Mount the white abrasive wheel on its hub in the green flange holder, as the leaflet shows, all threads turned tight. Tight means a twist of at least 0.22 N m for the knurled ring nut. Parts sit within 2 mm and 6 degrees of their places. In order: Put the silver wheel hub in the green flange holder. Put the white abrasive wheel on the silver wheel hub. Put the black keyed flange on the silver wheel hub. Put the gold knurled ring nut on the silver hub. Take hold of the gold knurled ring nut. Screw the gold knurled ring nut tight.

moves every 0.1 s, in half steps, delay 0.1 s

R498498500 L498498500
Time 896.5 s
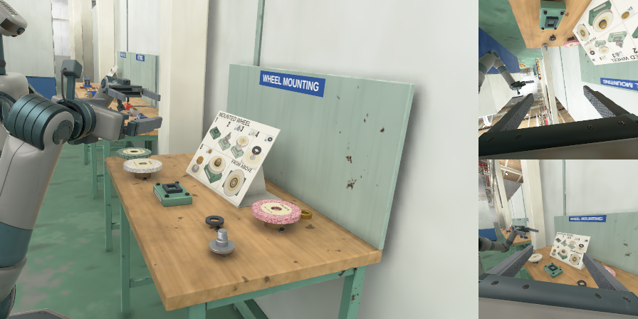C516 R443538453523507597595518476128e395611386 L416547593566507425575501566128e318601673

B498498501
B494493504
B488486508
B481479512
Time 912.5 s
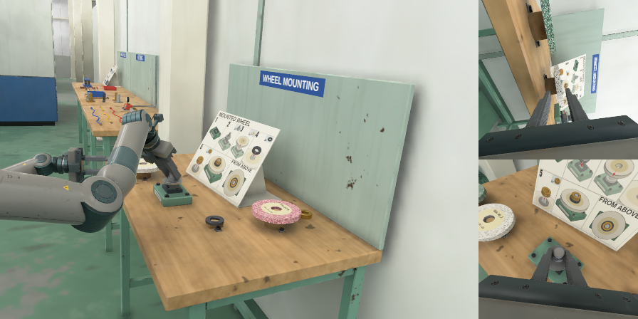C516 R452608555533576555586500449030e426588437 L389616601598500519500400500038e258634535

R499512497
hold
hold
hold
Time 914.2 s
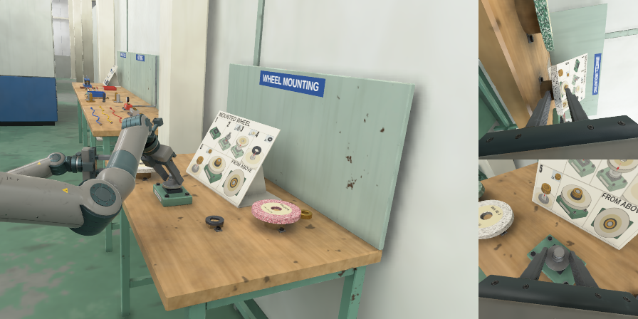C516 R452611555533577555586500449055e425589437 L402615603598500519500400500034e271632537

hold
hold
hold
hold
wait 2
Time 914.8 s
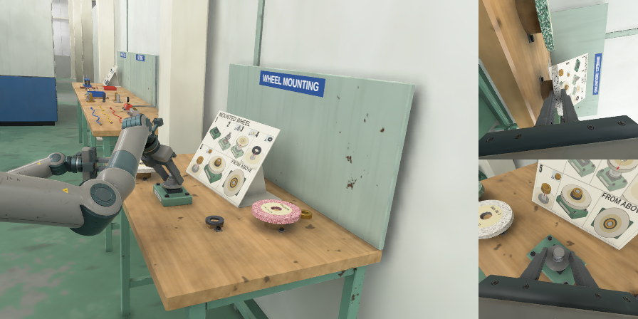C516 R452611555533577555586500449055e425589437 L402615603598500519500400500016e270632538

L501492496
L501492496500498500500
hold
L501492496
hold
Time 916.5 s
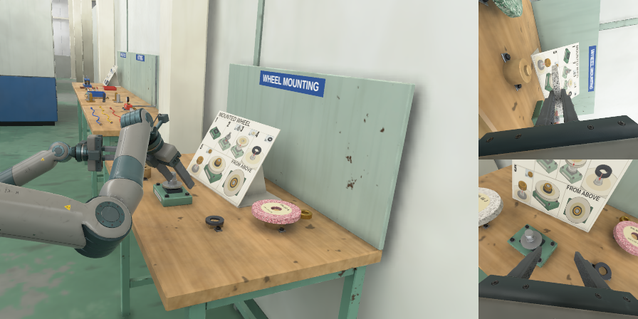C516 R465604525540576550578500437083e437592416 L417599582598501521501400500016e283635532

R588514383500522500500 L582490381
R589516386500522500500 L582492381501500496500
R586522394500520500500 L581492383
R578528405498518499500e511518431 L575494392501498496500
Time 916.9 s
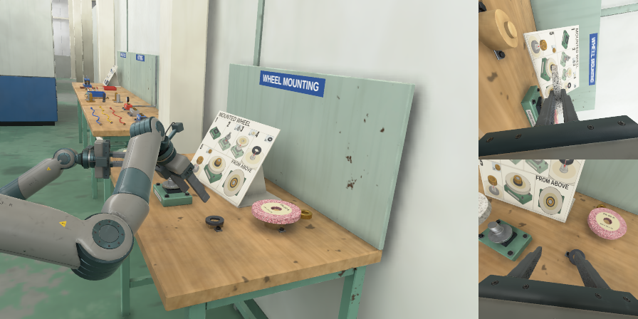C516 R480607507546576546570501429083e442594401 L430598564598501521501400500016e298641519

R558536437e502522456 L562496409
R537540469 L545498431
R520530491 L527498458
hold
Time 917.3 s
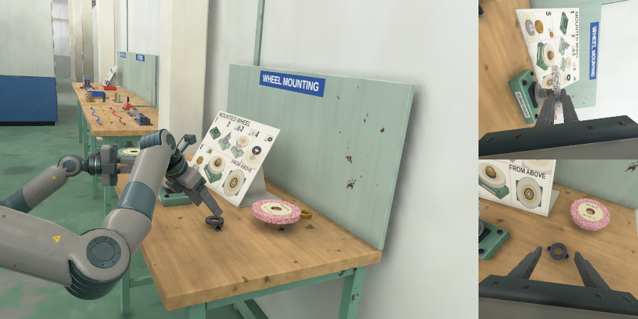C516 R488613500548577543567500425083e442597395 L439599551598500522500400500016e307644507

L503496492
hold
hold
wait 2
R496498499
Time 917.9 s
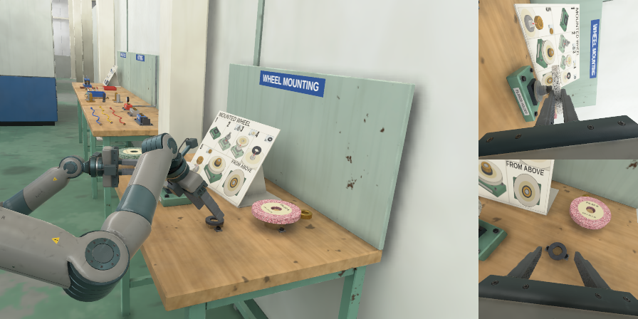C516 R488614500548577543566500425083e442598395 L440599550598500522500400500016e308644507

R493496503 L494496501
hold
hold
hold
hold
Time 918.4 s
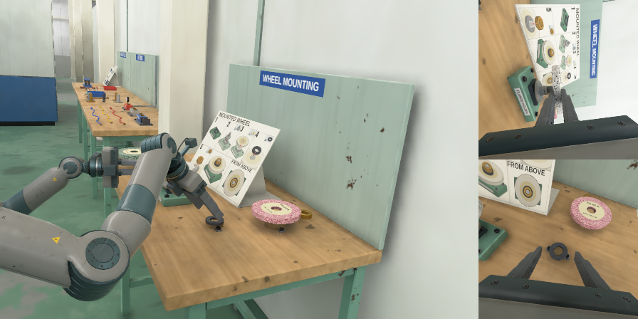C516 R488614500548577543566500425083e442598395 L439599551598500522500400500016e307644507

L497502501
L499512502501500498500
L499520502
L499524502
L498524499
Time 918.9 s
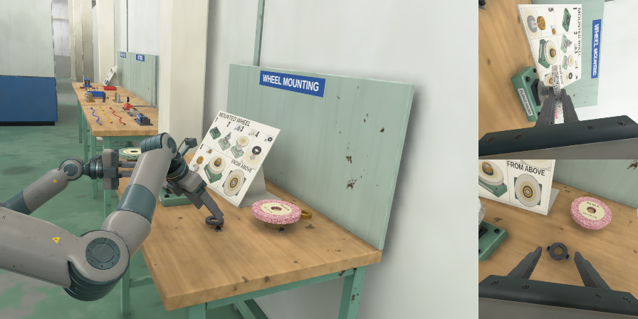C516 R488614500548577543566500425083e442598395 L440603551598501522501400500016e306645507

L498526499
L498524499
L497524498
L497524498
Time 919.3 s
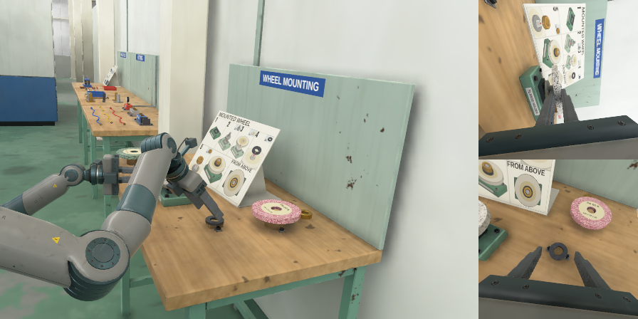C516 R488614500548577543566500425083e442598395 L440608551598501522501400500016e304646507

L497522498
L497516501
hold
hold
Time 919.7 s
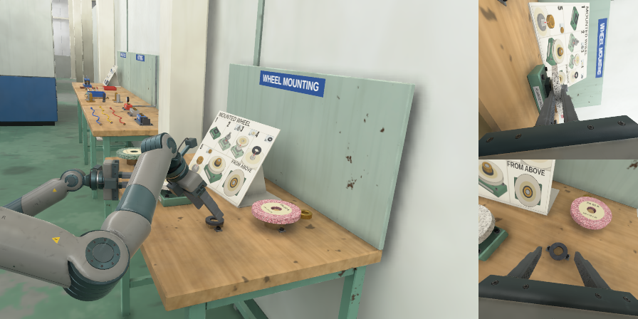C516 R488614500548577543566500425083e442598395 L440611551598501522501400500016e302646506

hold
hold
R500498500502492501500 L498496499500498500516
R502500501502484501500
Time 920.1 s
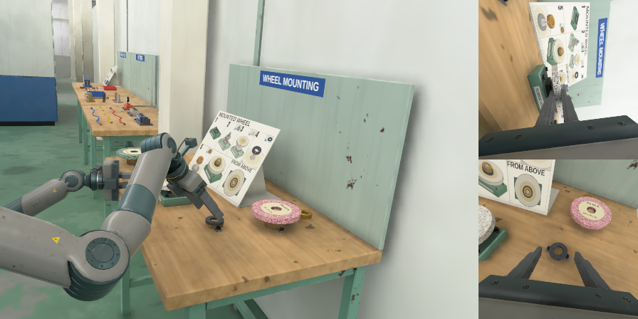C516 R488614501548577543567500426083e442598395 L440611551598501522501400500032e303646507

R503502502500474500500
R503502502500468500500
R502502504500466500500
R503500502500464500500
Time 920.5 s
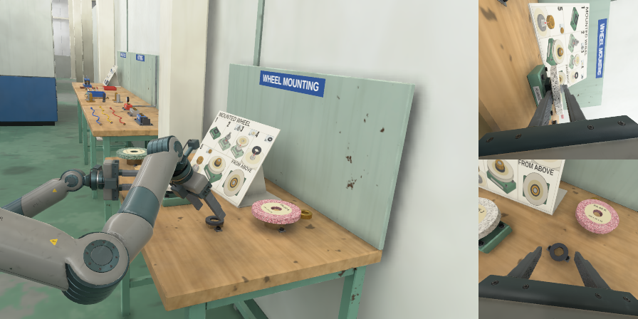C516 R488615501540577550578500437083e443597391 L440611551597501522501400500032e303646506

R502500504503464499500
R503500502503464499500
R503502502502464501500
R503502502500464500500
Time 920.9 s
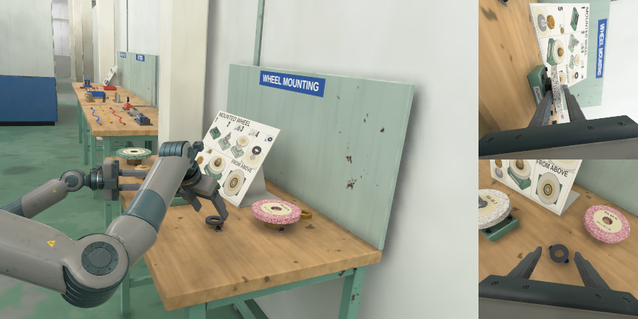C516 R489616501529577557589500454083e444595388 L440611551597501522501400500032e303646506

R503502502500464500500
R503502502500464500500
R502502501500464500500
R502502501500464500500
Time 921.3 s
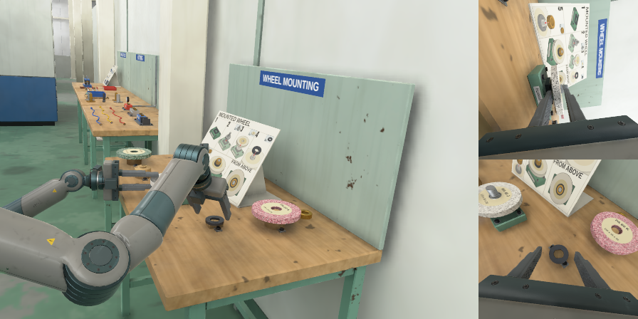C516 R490616502517577562596500473083e445593387 L440611551597501522501400500032e303646506

R503502499501464498500
R502502501503464499500
R502504501502466501500
R499506504500468500500
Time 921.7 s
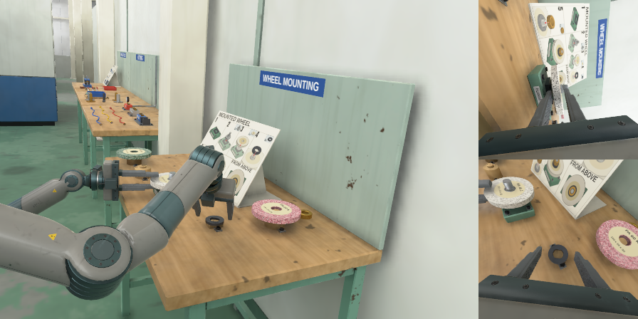C516 R491617502504576564600500493083e446591389 L440611551597501522501400500032e303646506

R500514512500478500500
R497520519
R496518517
R498510511
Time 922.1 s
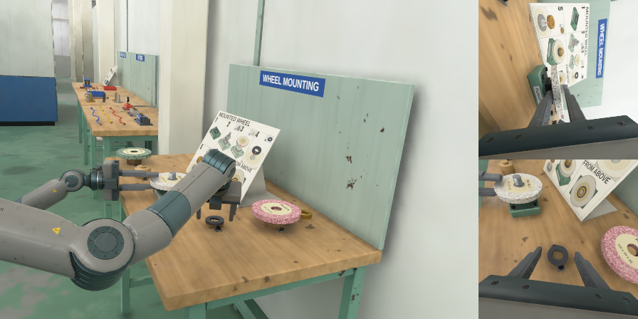C516 R491620504498576565600501503083e445590393 L440611551597501522501400500032e303646506

hold
R497500501
hold
R497498501500498500460
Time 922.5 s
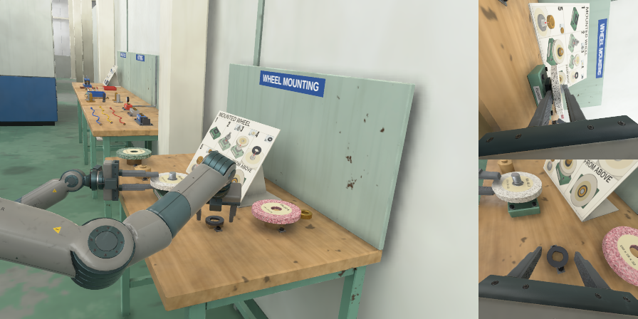C516 R491621505498576565600501502083e445590393 L440611551597501522501400500032e303646506

R498498499500498500460
R498496499500500500460
R497496498500500500490
R496496499500500500490
R496496499500500500490
hold
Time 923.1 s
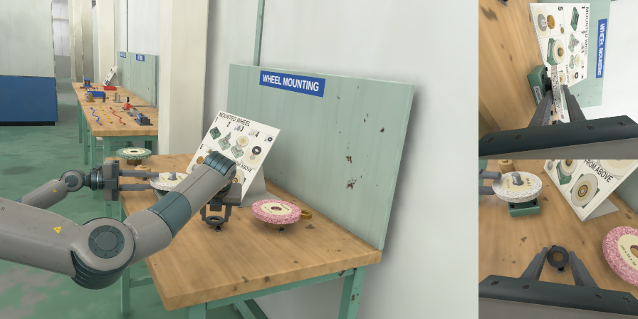C516 R491621505497576564600501503055e445590393 L440611551597501522501400500032e303646506

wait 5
L497498501
hold
hold
R495474504501502498500 L481498497
R492446509501506498500 L462498492
R486410515500508500500 L439498487
R479384522500512500500 L425496483
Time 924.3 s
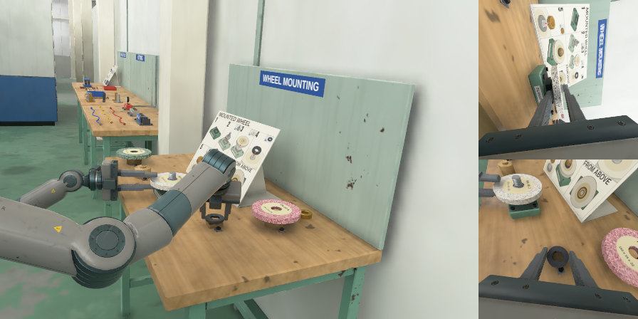C516 R491617506499576565600500501055e446588394 L437611550597501522501400500032e299648505

R469382537500520500500 L430496483
R456396553498530499500 L442498486e457514489
R446428568500540500500e491482558 L465498492e476508494
R440458578500546500500 Le488502497
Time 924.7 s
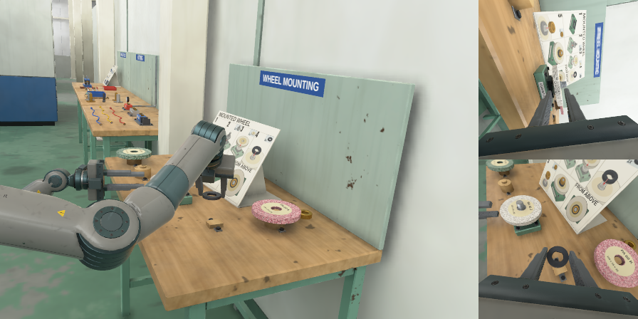C516 R486600512507577564599500489055e447581399 L426611548597501523501400500032e292651503

R436478585501550498500
R434486583501550498500 L496498499
R432488582501550498500
R432490582501550498500
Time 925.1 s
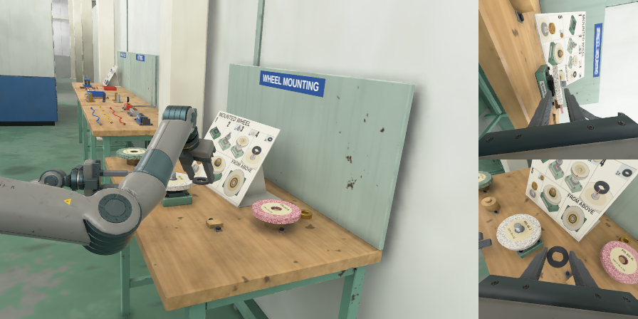C516 R476596525524577559593500463055e443581412 L425611548597501522501400500032e291651503

R430490581501552498500
R430490581501552498500
R430488581501552498500
R430490578501550498500e434454619
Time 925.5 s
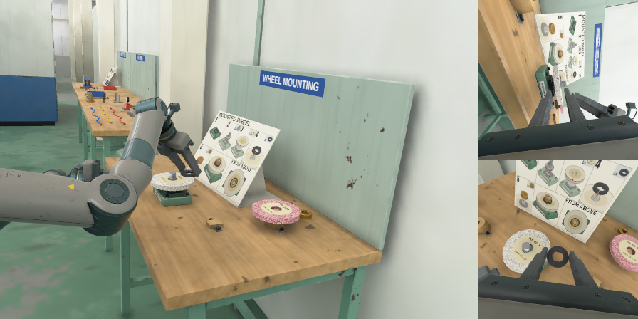C516 R466595538540577551579500438055e435579429 L425611548597501523501400500032e291651503

R432490575501548498500e437432612
R439492568501544498500e438422603
R452500552500536500500e446430579
R465510535500526500500e458448557
